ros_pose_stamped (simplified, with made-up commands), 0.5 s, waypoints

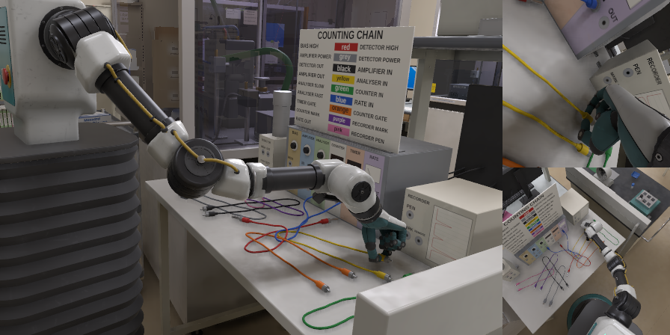R 516 -578 813, 2 -26 -97, 100 10 0, 2, tips 17 35 106, 19 57 107, 7 45 63, -10 43 56, -22 42 51. Base. Camera -262 -1063 1266, 60 75 -27, 79 -62 3
pose: {position: {x: 0.5156, y: -0.5780, z: 0.8127}, orientation: {x: 0.665, y: 0.735, z: -0.089, w: 0.096}}
gripper: {position: 0.0016}
thumb: {thumb_x: 0.0174, thumb_y: 0.0345, thumb_z: 0.1056}
index: {index_x: 0.0185, index_y: 0.0575, index_z: 0.1074}
middle: {middle_x: 0.0065, middle_y: 0.0449, middle_z: 0.0625}
ring: {ring_x: -0.0097, ring_y: 0.0431, ring_z: 0.0557}
little: {little_x: -0.0219, little_y: 0.0421, little_z: 0.0505}
base: {forward: 0.0000, left: 0.0000, turn_left: 0.000}

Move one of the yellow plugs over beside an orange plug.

pose: {position: {x: 0.4618, y: -0.5273, z: 0.8150}, orientation: {x: 0.643, y: 0.755, z: -0.086, w: 0.098}}
gripper: {position: 0.0004}
thumb: {thumb_x: 0.0186, thumb_y: 0.0450, thumb_z: 0.1006}
index: {index_x: 0.0204, index_y: 0.0459, index_z: 0.0999}
middle: {middle_x: 0.0065, middle_y: 0.0448, middle_z: 0.0620}
ring: {ring_x: -0.0098, ring_y: 0.0428, ring_z: 0.0557}
little: {little_x: -0.0215, little_y: 0.0421, little_z: 0.0505}
base: {forward: 0.0001, left: 0.0000, turn_left: 0.000}
